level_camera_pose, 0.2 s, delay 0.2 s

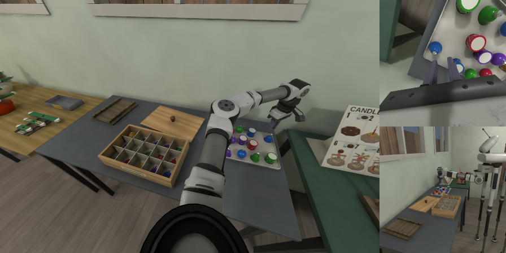R 437 475 479, -2 100 -1, -89 -2 -45, 23. Base. Camera 582, 0 70 72, 100 0 0
R609619370498600499411498455023 B500500500

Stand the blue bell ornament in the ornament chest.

R615624370499600500411499455023
